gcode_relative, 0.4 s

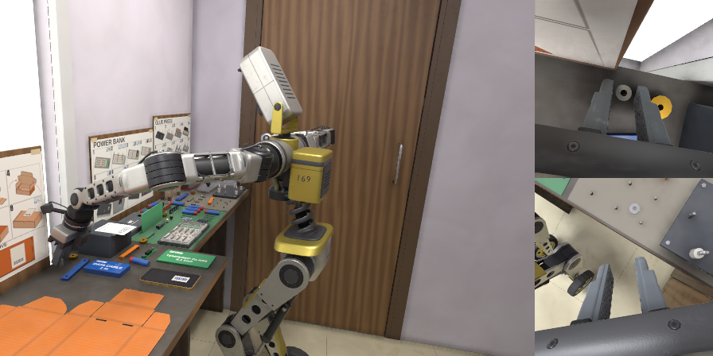R 325 -354 125, 26 35 -90, 81 -58 0, 25. L 517 508 23, 42 9 -90, 19 -98 -1, 24. Base. Camera -343 1161 515, 34 -91 -23, -93 -37 7

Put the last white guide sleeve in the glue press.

T1 G91 G1 X-1.0 Y-0.1 Z0.2
T2 G91 G1 X-0.3 Y0.3 Z-5.1
